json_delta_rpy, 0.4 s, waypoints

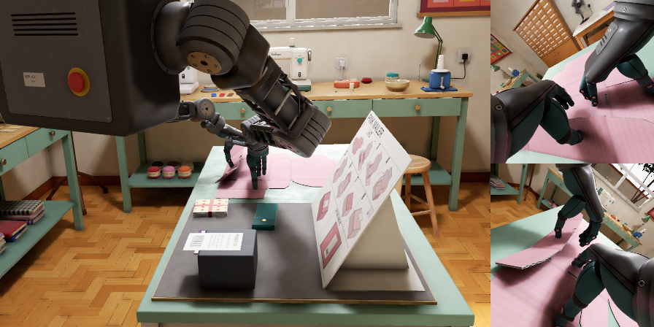R 634 -23 835, 4 1 -100, 92 40 4, 96, tips 12 -13 122, 21 99 126, 4 104 125, -13 105 122. L 694 59 865, 7 -6 -100, -74 66 -9, 55, tips 15 -16 124, 21 -86 125, 4 -86 125, -13 -87 122. Base. Camera -690 -678 1362, 84 44 -31, 45 -89 -3

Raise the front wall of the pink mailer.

{"right": {"position": {"x": -2.1, "y": 1.0, "z": -3.0}, "rotation": {"roll": 0.2, "pitch": 0.0, "yaw": -0.1}, "thumb": {"thumb_x": 3.1, "thumb_y": 3.7, "thumb_z": 1.9}, "index": {"index_x": 0.3, "index_y": 4.0, "index_z": -1.2}, "middle": {"middle_x": 0.2, "middle_y": -0.8, "middle_z": -0.3}, "ring": {"ring_x": -0.1, "ring_y": -0.2, "ring_z": 0.0}}, "left": {"position": {"x": -3.0, "y": -0.5, "z": -5.3}, "rotation": {"roll": -0.4, "pitch": 0.0, "yaw": 0.2}, "grip": 0.65, "thumb": {"thumb_x": 4.4, "thumb_y": 7.0, "thumb_z": 0.2}, "index": {"index_x": 0.0, "index_y": -0.2, "index_z": 0.0}, "middle": {"middle_x": 0.0, "middle_y": -0.2, "middle_z": 0.0}, "ring": {"ring_x": 0.0, "ring_y": -0.2, "ring_z": 0.0}}, "base": {"forward": -0.1, "left": 0.1, "turn_left": 0.0}}
